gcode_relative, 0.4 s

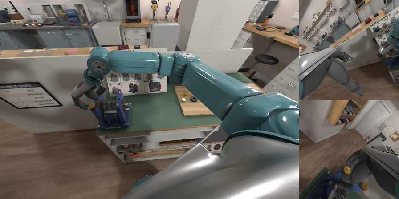R 500 46 1035, 0 0 -100, 41 91 0, 32, tips 15 23 124, 24 71 125, 6 70 125. L 413 230 1322, 0 0 -100, -100 0 0, 96, tips 15 12 123, 21 -106 124, 4 -106 125. Base. Head -30 48. Camera 129 -39 1383, 58 -34 -74, -50 -87 0

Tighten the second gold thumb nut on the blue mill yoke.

T1 G91 G1 X0.3 Y0.0 Z0.1 A-0.1 B-0.3 C1.1 S28.0
T1 M100 (thumb) -0.1 3.1 0.0
T1 M100 (index) 0.0 -2.6 0.0
T1 M100 (middle) 0.0 -2.2 0.0
